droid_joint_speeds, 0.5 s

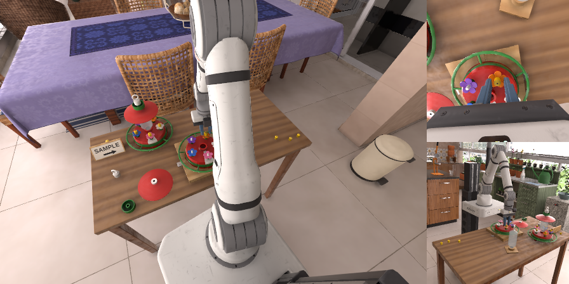R joints 19 27 121 0 32 -4, 483 -145 108, 1 0 -100, -27 -96 0, 25. Torso joints 476. Base. Head -31 52. Camera -11 111 740, 53 -32 -79, -51 -86 0

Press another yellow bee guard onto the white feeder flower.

[0.31, -0.04, -0.02, 0.01, 0.06, -0.26, 0.74, 0.000, 0.000, 0.000, 0.000, 0.00, 0.00]
